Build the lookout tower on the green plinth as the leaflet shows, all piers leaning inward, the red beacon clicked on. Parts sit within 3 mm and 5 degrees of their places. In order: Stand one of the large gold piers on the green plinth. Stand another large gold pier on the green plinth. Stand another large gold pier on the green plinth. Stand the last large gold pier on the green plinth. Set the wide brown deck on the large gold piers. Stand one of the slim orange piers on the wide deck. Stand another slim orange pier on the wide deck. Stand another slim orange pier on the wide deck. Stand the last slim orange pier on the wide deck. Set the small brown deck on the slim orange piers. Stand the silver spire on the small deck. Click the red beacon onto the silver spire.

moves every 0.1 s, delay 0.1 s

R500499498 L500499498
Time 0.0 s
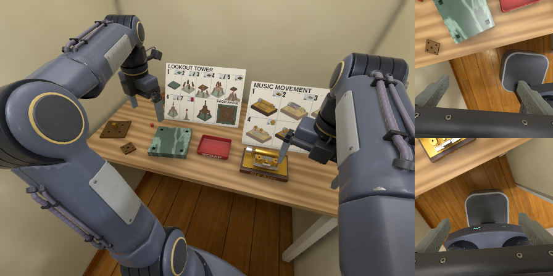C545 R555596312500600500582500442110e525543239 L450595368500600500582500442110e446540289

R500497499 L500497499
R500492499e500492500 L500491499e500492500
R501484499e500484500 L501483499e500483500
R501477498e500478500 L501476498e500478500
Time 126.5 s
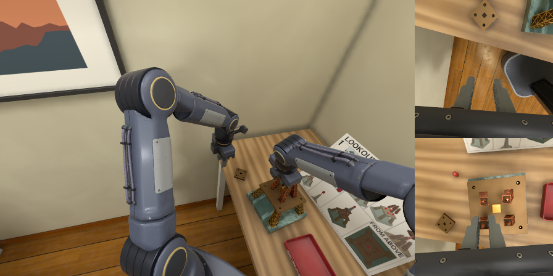C545 R566655344521595521537513408013e572556268 L512661369500600500537500407030e468553326

R500505499
R501506499
R500506499
R500505498
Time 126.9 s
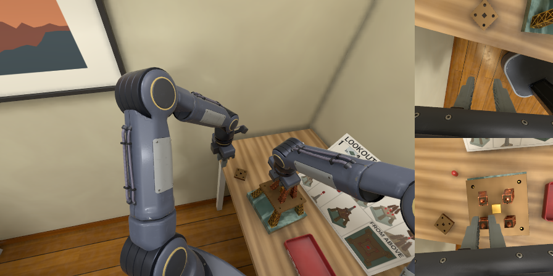C545 R566658344521595522537513408013e573557269 L512661369500600500537500407030e468553326

R500504498
hold
hold
R500499499
hold
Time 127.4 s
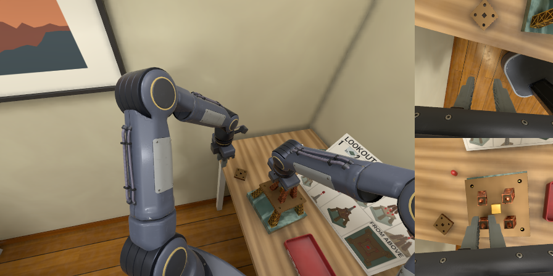C545 R566659344521595522537513408013e573557270 L512661369500600500537500407030e468553326

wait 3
R500499499500500500510
R500499499500500500508
hold
hold
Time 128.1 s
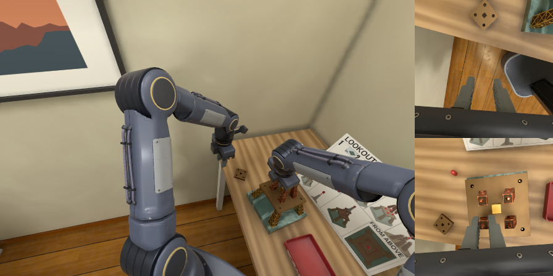C545 R566659344521595522537513408013e573557270 L512661369500600500537500407030e468553326

hold
hold
R502495498 L503501500500502500540
R504485497 L509506504500506500540
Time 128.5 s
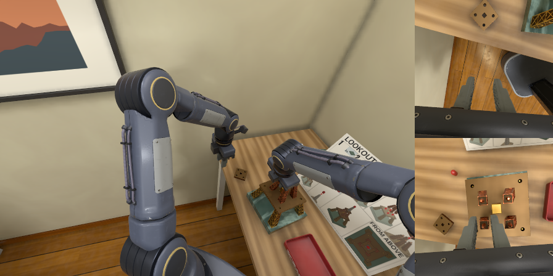C545 R566658344521595522537513408021e573557270 L513661369500600500536500407030e469553326

R507472493 L516511508500510500540
R512462486498500502500 L524516511500515500540
R518464475496500504500 L529519513500518500530
R524478462495500505500 L532522513501520500500
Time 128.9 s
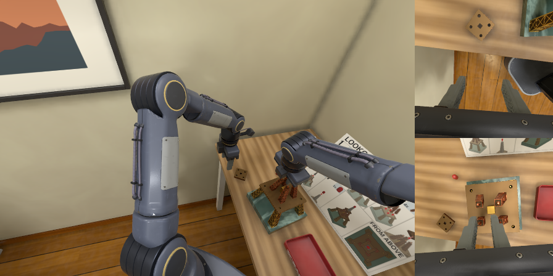C545 R571645339518596519536512408021e577552260 L522668373500600499518499402072e475560334

R526496453495501505500 L530523513501520499500
R526507449495501505500 L529525512500520499500
R526513449495501505500 L525528512500520500500
R526517449494500505500 L523532511501520500500
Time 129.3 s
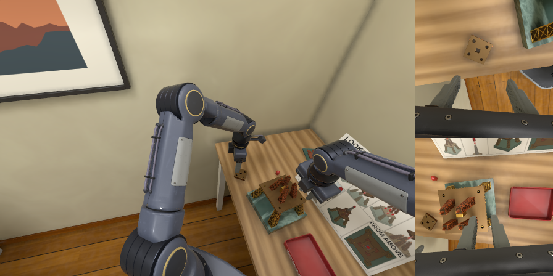C545 R581646319512598513535508407021e584547246 L533678379500600499489499401074e484571342

R526519451494500505500 L518532509501518499500
R525520452495501505500 L512530505501516499500
R524520453495501504500e516502479 L506526502501513500500
R523520455495501504500 L503519500
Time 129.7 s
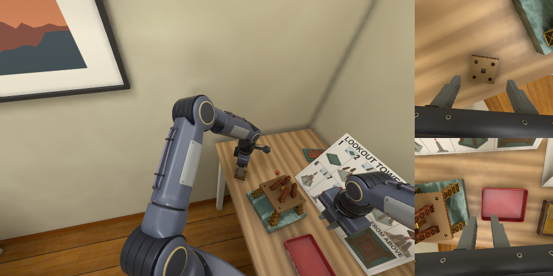C545 R592655300505600505534503406021e590547235 L539691382500600500466500406074e489582348

R521518461495500504500 L500511500500502500500
R516514469496500503500 L499505500
R509507481498500502500
R504503491
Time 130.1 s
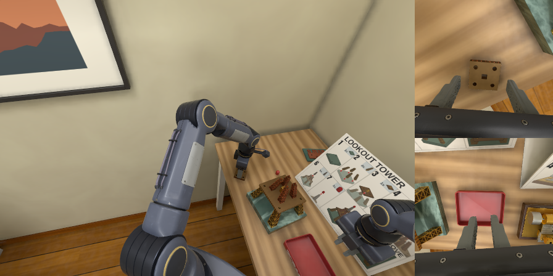C545 R598661287500600500534500406021e594548230 L539695382500600500464500407074e490585349

hold
hold
R499499499
hold
hold
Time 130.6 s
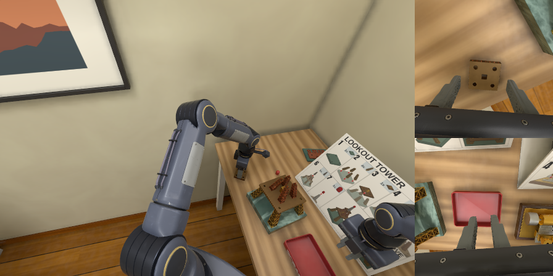C545 R599661287500600500533500406021e594548230 L539695382500600500464500407074e490585349

L500498499
hold
hold
hold
L500510498
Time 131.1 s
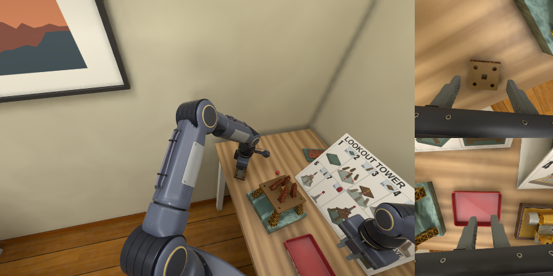C545 R599661287500600500533500406021e594548230 L539694382500600500464500407074e490585349

L500520498
L499523498
L499516500
L499508499
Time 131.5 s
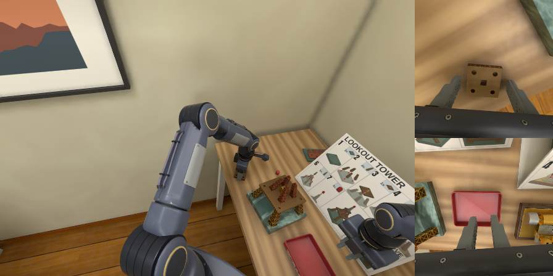C545 R599661287500600500533500406021e594548230 L539702382500600500464500407074e492590350

hold
L500499499
L500499500500500499460
L500499500500500499460
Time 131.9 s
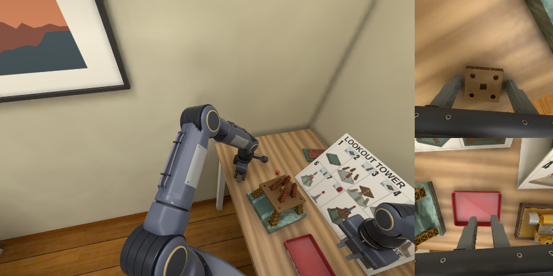C545 R599661287500600500533500406021e594548230 L539703382500600500464500407074e492590350

L499499500500500500460
hold
L500499499500500500460
L500499499500500500490
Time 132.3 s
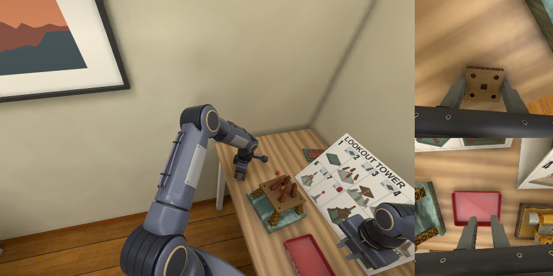C545 R599661287500600500533500406021e594548230 L539703382500600500464500407055e492590350

L499498499500500500490
L500488498501498500490
L501476496501496500500
L506463491500493500500
L510456486499490500500
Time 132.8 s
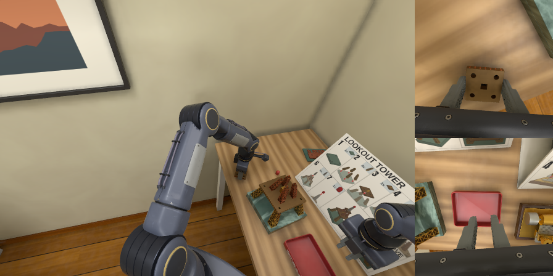C545 R599661287500600500533500406021e594548230 L540697381500600501468501405055e491584348

L514452482500487500500
L515452479500487500500
L516452477500487500500
L516452477499487500500
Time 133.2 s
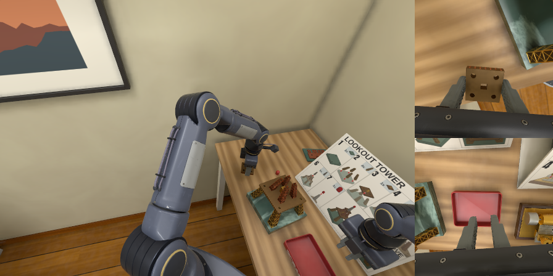C545 R599661287500600500533500406021e594548230 L545678374500600500485500401055e491570339

L516454478499487500500
L516454478500487500500
L518454475500487500500
L519457473500487500500
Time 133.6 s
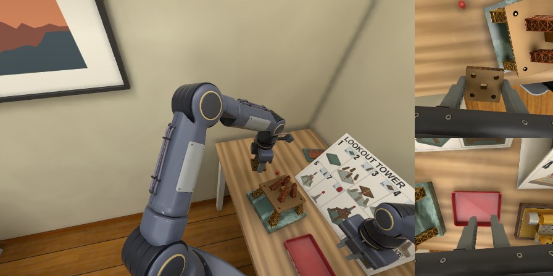C545 R599661287500600500533500406021e594548230 L552658365500600500504500400055e492560330

L521461471500487500500
L523464468500487500500
L526474465499487500500
L529485462499487500500
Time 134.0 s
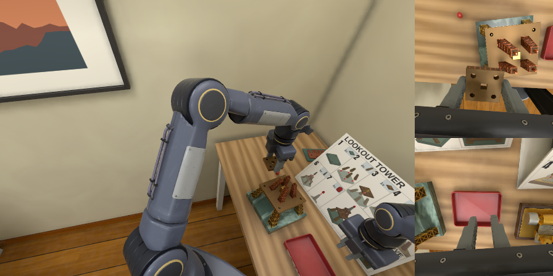C545 R599661287500600500533500406021e594548230 L562643353500600501522500403055e495555322

L524502468500489500500
L516516477500492500500
L507519488500495500500
L502514496
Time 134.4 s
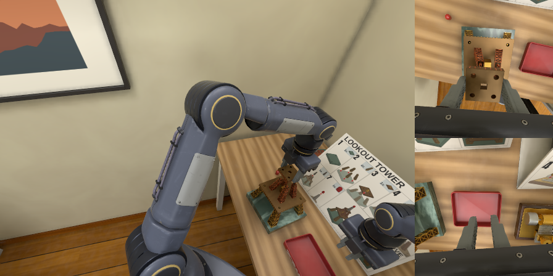C545 R599661287500600500533500406021e594548231 L571645341500600500536500407055e502556319

L499506499
hold
hold
L499499500
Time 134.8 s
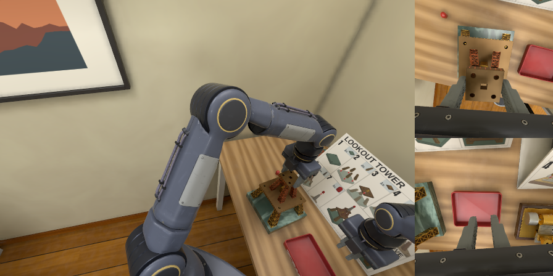C545 R599661287500600500533500406021e594548230 L571648341500600500537500407055e503556319

hold
hold
hold
L499500500
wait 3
L499500499
L499502499
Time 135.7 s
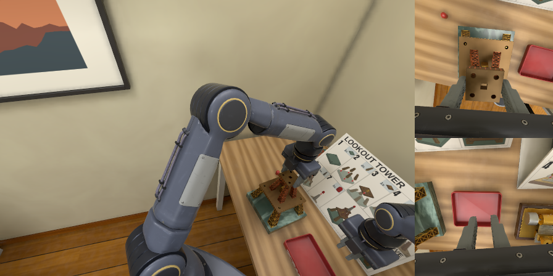C545 R599661287500600500533500406021e594548230 L571648341500600500537500407055e503556320

L499505499
L499506500500500499500
L499506500
L499505500
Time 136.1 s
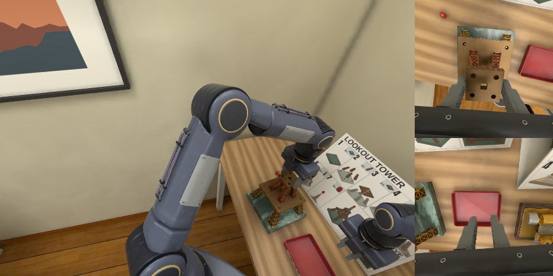C545 R599661287500600500533500406021e594548230 L571650341501600500537500407055e503557320

L499505499
L498505499
L498504500
L499501500
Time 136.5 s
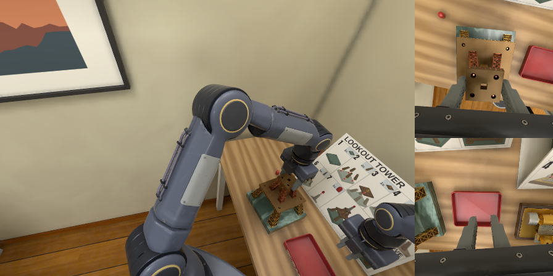C545 R599661287500600500533500406021e594548230 L571653341501600500537500407055e504558321

hold
hold
L499501500500500500513
Le499503504
hold
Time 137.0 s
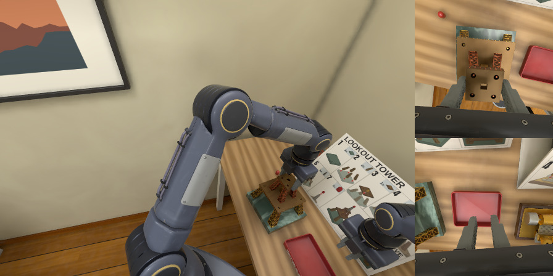C545 R599661287500600500533500406021e594548231 L571653341501600500537500407057e504558321

hold
hold
hold
R504495497500500500509 L498493498
R512488493 L496484498
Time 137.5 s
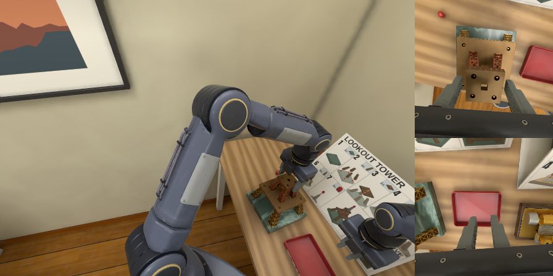C545 R599661287500600500534500406021e594548230 L571653341501600500537500407068e503558321

R522480489500498500500 L487477492
R530472485500493500500 L474476484
R536466483500488500500 L464483476
R538464482500483499500 L460494470
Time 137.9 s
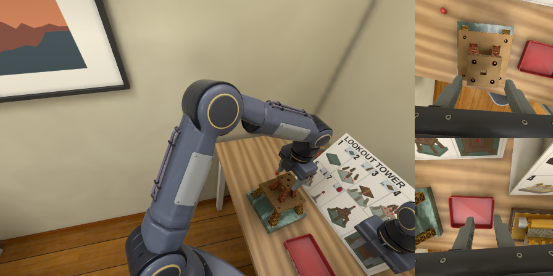C545 R609652282500600500539500408030e592545220 L564644337501600500537500407068e493550317

R539465482500481499500 L462505466
R539466482499481500500 L464511464
R540467482499481500500 L466515463
R542469482500480500500 L466517462
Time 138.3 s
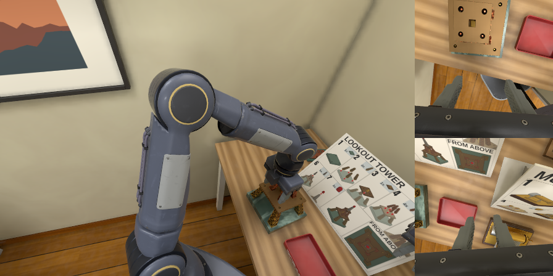C545 R626637275500600500562500421030e590544214 L549647323501600500537500407068e483544311

R544474482500480500500 L467518463
R547480482500481499500 L468519463
R549489483499481499500 L469519464
R551497482499481499500 L469518465
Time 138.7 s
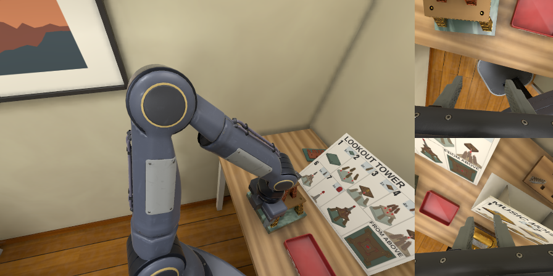C545 R645628268500600501581500441030e594547214 L536655308501600500537500407068e479542306

R550507480500481500500 L472515469
R547516478500481500500 L478511476
R541525477500480499500 L486506485
R533533477500480499500 L493502494
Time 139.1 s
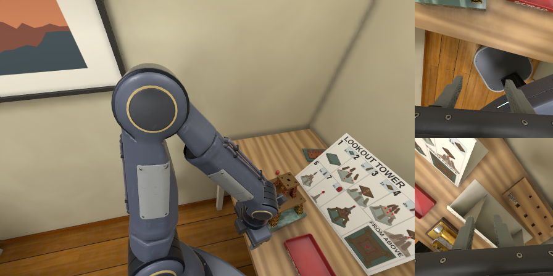C545 R665632260499600500594501465030e605554216 L526661296501600500537500407068e477540303

R527539476500481499500
R523544475500481499500
R519545476500481499500
R515548477500480499500e521524491 L499500500
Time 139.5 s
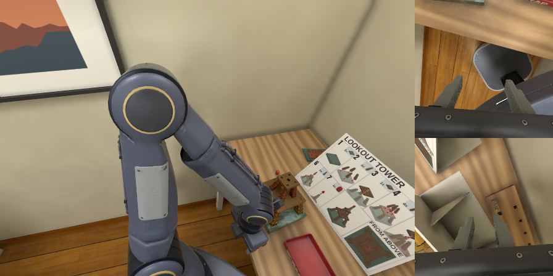C545 R677649250500600500600500492030e613562215 L525661296501600500537500407068e477540303

R511546481500481499500
R507541486500484499500
R504533491500489500500
R501521496500495500500
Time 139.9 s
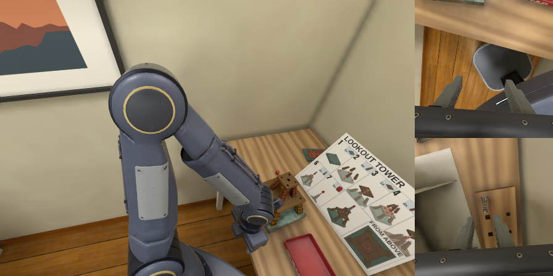C545 R681667243500600500599500517030e620571212 L525661296501600500537500407068e477540303

R499511499500498499500
hold
hold
hold
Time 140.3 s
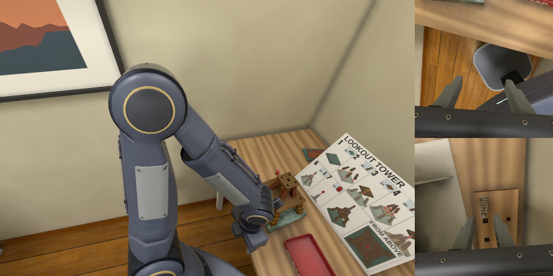C545 R682672242500600500598500520030e621572212 L525661296501600500537500407068e477540303

hold
hold
hold
R498498501
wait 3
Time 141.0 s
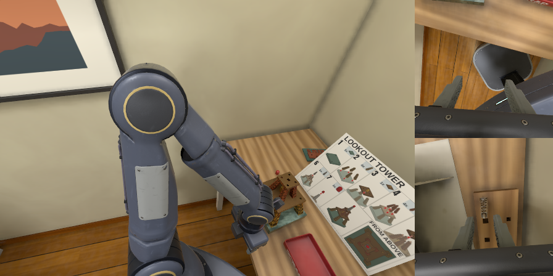C545 R681671243500600500598500520030e621572212 L525661296501600500537500407068e477540303

R499510500
R499521500500501500500
R499529500
R499528499
